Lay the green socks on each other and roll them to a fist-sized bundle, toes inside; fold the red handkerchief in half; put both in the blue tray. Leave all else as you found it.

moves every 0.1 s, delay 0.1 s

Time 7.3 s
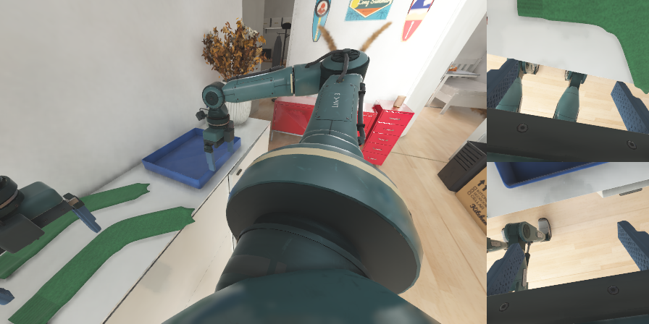C537 R484586369500600499541501591110e556516353 L423578283500600499541501591110e406535214 E435536

B506471500
B505472501
B504475501
B504477500
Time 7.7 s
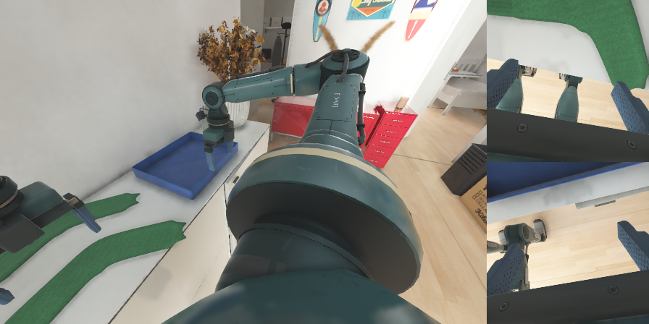C537 R484586369500600499541501591110e556516352 L423578283500600499541501591110e406535213 E435536

B504480500
B503483500
B503486500
B502489500
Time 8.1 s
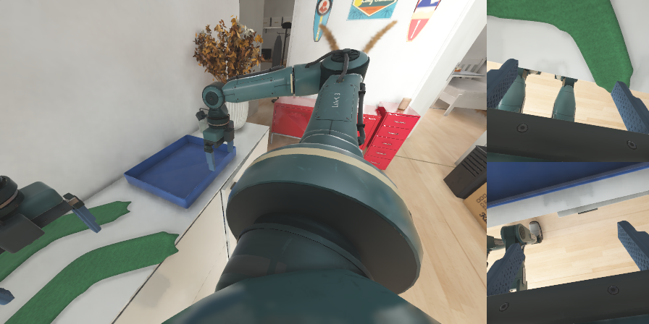C537 R484586369500600499541501591110e556516352 L423578283500600499541501591110e406535213 E435536

B502491500
B501494500
hold
hold
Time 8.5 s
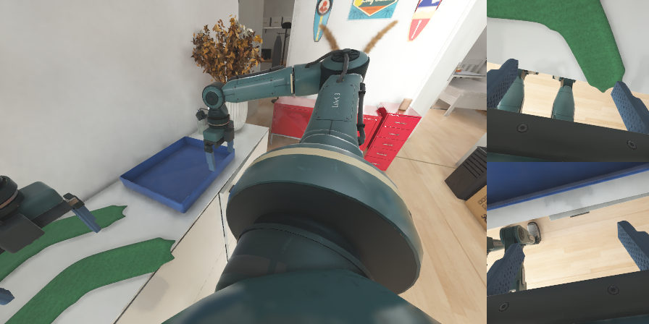C537 R484586369500600499541501591110e556516351 L423578283500600499541501591110e406535212 E435536

hold
hold
hold
E505500
E523502
